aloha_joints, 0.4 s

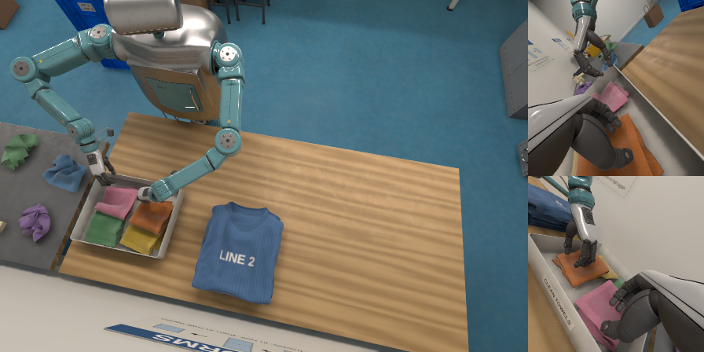R joints 90 60 -103 119 39 -42 65, 509 -190 890, 9 15 -98, 93 33 14, 28, tips 15 26 124, 21 68 125, 4 68 125. L joints 80 16 -85 65 99 -52 -47, 559 -5 846, 5 -2 -100, -7 100 -2, 40, tips 15 -20 124, 21 -75 126, 4 -75 125. Torso joints 278. Base. Camera 803 521 1982, -36 -8 -93, -20 98 -1
[1.398, 0.275, -1.479, 1.135, 1.723, -0.905, -0.826, 0.42, 0.015, -0.020, 0.124, 0.021, -0.075, 0.126, 0.004, -0.075, 0.125, 1.577, 1.050, -1.790, 2.082, 0.675, -0.733, 1.130, 0.29, 0.015, 0.026, 0.124, 0.021, 0.068, 0.125, 0.004, 0.068, 0.125, 0.278, 0.000, 0.000, 0.000]

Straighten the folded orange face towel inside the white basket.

[1.376, 0.247, -1.444, 1.049, 1.778, -0.994, -1.062, 0.54, 0.015, -0.013, 0.124, 0.021, -0.080, 0.126, 0.004, -0.080, 0.125, 1.566, 1.058, -1.783, 2.097, 0.644, -0.737, 1.146, 0.31, 0.015, 0.025, 0.124, 0.021, 0.069, 0.125, 0.004, 0.069, 0.125, 0.278, 0.000, 0.000, 0.000]
